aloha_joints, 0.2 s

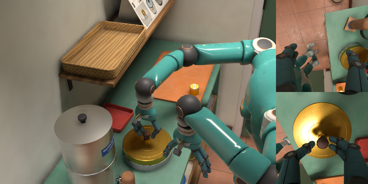R joints 123 19 -72 61 -90 94 -91, 550 101 111, 0 0 -100, 93 -36 0, 36, tips 0 -27 146, 12 26 147, -12 26 147. L joints 121 108 -69 124 -65 99 24, 384 338 227, 0 0 -100, 92 -40 0, 126, tips 0 75 145, 12 -74 147, -12 -74 147. Torso joints 348. Camera 372 1082 1087, 16 -78 -61, -99 -16 -6
[2.114, 1.877, -1.196, 2.171, -1.135, 1.724, 0.416, 1.00, 0.000, 0.075, 0.145, 0.012, -0.074, 0.147, -0.012, -0.074, 0.147, 2.140, 0.332, -1.257, 1.057, -1.566, 1.637, -1.584, 0.29, 0.000, -0.027, 0.146, 0.012, 0.026, 0.147, -0.012, 0.026, 0.147, 0.348]

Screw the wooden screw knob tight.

[2.114, 1.877, -1.196, 2.171, -1.135, 1.724, 0.415, 1.00, 0.000, 0.075, 0.145, 0.012, -0.074, 0.147, -0.012, -0.074, 0.147, 2.140, 0.334, -1.258, 1.061, -1.566, 1.636, -2.080, 0.29, 0.000, -0.027, 0.146, 0.012, 0.026, 0.146, -0.012, 0.025, 0.146, 0.348]
